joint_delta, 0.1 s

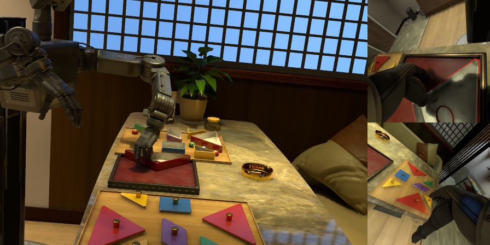R joints -63 73 91 125 88 -82 18, 365 -441 263, 0 0 -100, 100 0 0, 81, tips 13 -10 103, 18 89 104, 3 90 105, -11 90 102, -24 88 86. L joints 89 22 -107 92 108 -58 -53, 454 6 40, 10 22 -97, 41 88 24, 24, tips 12 -21 104, 20 -58 106, 5 -58 105, -9 -34 55, -18 -33 49. Torso joints 623. Base. Camera 881 -1416 539, -20 95 -23, 97 23 10

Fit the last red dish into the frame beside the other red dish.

L501500501501501499501501t500501500i500500500m500500500r500500501l501500501 B500500500
